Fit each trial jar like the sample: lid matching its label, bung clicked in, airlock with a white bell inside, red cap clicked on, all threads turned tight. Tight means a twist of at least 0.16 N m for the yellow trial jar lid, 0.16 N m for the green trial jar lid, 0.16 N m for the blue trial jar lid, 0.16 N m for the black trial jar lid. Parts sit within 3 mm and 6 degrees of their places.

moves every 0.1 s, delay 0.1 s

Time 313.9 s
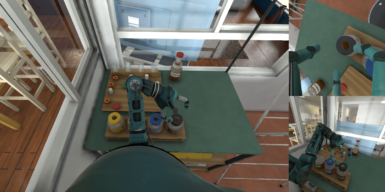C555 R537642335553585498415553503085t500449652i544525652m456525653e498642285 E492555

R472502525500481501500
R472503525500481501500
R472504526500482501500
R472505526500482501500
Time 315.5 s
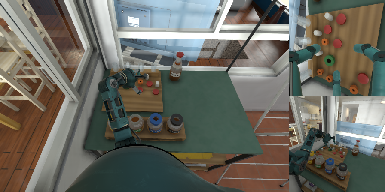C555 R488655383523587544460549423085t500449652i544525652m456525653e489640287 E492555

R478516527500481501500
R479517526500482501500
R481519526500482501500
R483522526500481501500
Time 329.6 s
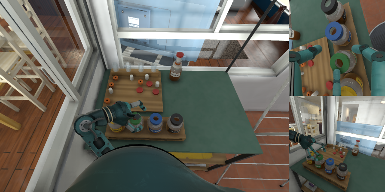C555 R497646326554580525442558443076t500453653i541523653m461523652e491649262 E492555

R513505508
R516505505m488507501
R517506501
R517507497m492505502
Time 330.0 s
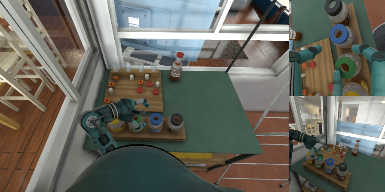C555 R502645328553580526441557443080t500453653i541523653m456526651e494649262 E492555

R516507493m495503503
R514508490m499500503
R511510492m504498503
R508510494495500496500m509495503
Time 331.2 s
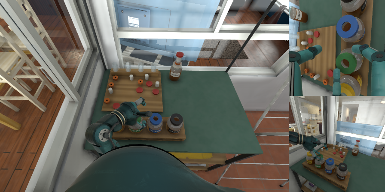C555 R496646330533582547455558432076t500453653i540523653m461522653e502651250 E492555

R501511500
R501509500
R500506500
hold
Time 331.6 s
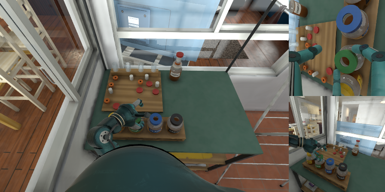C555 R495650330532582548455558431077t500453653i541523653m460523653e503651248 E492555

hold
hold
Rt500503500i497499500m503498500
R499501500t500508500i493496500m508496500
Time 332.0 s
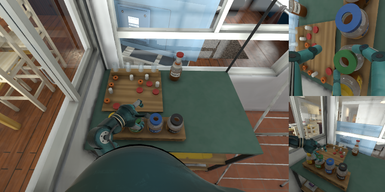C555 R495651330532582548455558431076t500454653i540523653m460523653e503651248 E492555

Rt500512500i489494500m511494500
Rt500505500i496498500m503498500
Rt500502499i494497498m505497498
R501500500500501501500t500506497i487492495m513493495
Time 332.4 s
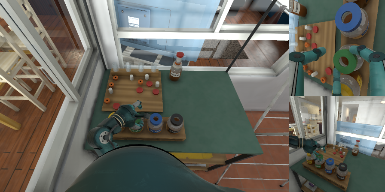C555 R495651330532582548455558431063t500462652i536521653m465520653e503651248 E492555

R501500500500508501500t500513495i479488492m521488492
R501500499500516500500
R501499499500519499500m521488493
R501499500500519500500t500501500
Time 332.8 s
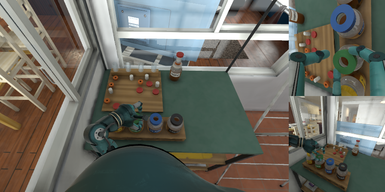C555 R496651330540582541443558441053t500475648i534519652m465520652e498651254 E492555

R502499500500519500500
R502499500500520500500
R503499500500520500500
R503499500500518500500
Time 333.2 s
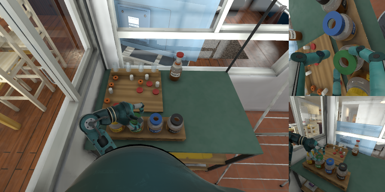C555 R497651329550582529429558460053t500474648i533519652m465520652e492649262 E492555

R501499500499512500500
hold
hold
hold
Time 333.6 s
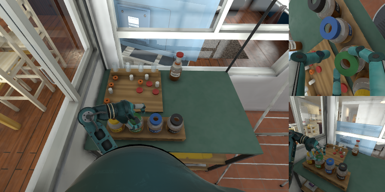C555 R498651329553582523426558466052t500474648i533519652m465520652e489648265 E492555

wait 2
Rt500498501i484491495m518490495
R498498499t500489503i495497498m508496498
Rt500479504i507504500m495503500
R499498500t500478503i511506500m491505500
Ri511507500m491505500
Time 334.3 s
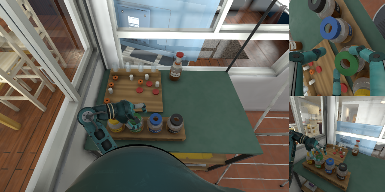C555 R497651329553582523425558467072t500456652i538522652m462522652e489648265 E492555

hold
Ri503502500m498501500
Ri500500501
Ri499500500
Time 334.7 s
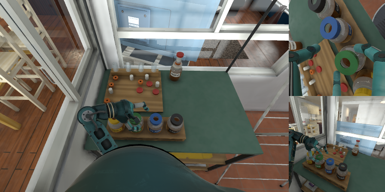C555 R498651329553582523425557467085t500449652i545526653m456525652e489648266 E492555

hold
R499500499500499500500t500503500i498499500m503499501
R498500499500492500500t500502500i498499500m503498500
R497500500500485500500t500508499i490495499m510494499
R497500500500482500500t500501500i499500500m501500500
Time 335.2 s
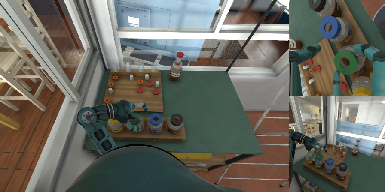C555 R497651329551582527428557461081t500451652i543525653m458524652e491649262 E492555

R498500500500481500500t500508499i491495499m508495499
R499500500500481500500t500499501i502501501m497502501
R500500501500481500500i502501500
R500500501500481500500
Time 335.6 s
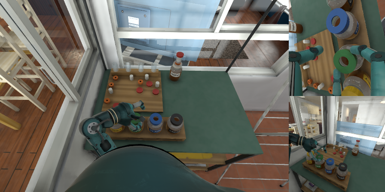C555 R496651330541582540442557442071t500456652i538522653m462522652e498651254 E492555

R499500500500483501500t500498500
R499500500501489501500
R500500500501496500500
hold
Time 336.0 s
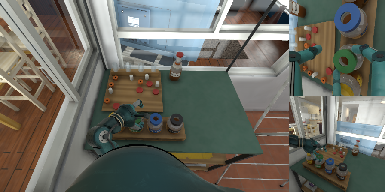C555 R495651330531582548455557431077t500453653i541523652m460523653e503651248 E492555

hold
R500501501t500506500i495497500m505497500
R500502501t500511500i490494500m510494500
Rt500512500i490494500m511494500
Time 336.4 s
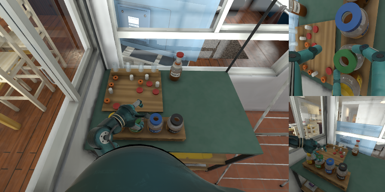C555 R495651330532582548455557431072t500456653i539522652m462522653e503651248 E492555

Rt500501499i499499499m501499499
Rt500502499i493496498m507496498
R500500501500501500500t500507497i485491495m515492495
R501500500500508500500t500514496i479488493m520488493
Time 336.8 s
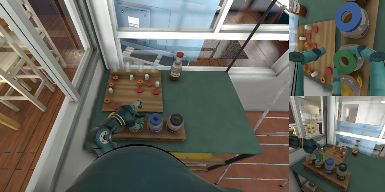C555 R495651330532582548455557432063t500463652i536521652m465520653e503651248 E492555

R501499500500516500500
R501499500500519500500t500505498
R501500500500520500500
R500499499500521500500
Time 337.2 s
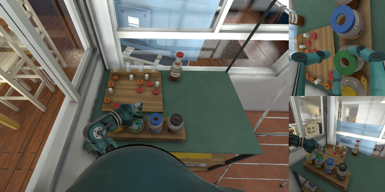C555 R496651330541582540441558443053t500475648i534519652m465520652e496650255 E492555

R499499498500521500500
R499499499499520500500
R501499500499519500500
R501499500500512501500
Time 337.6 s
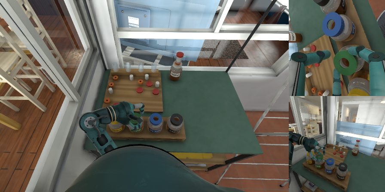C555 R497651329551582527428558461052t500475648i533519652m465520652e490648264 E492555

hold
R497499500500502500500
R497499500
hold
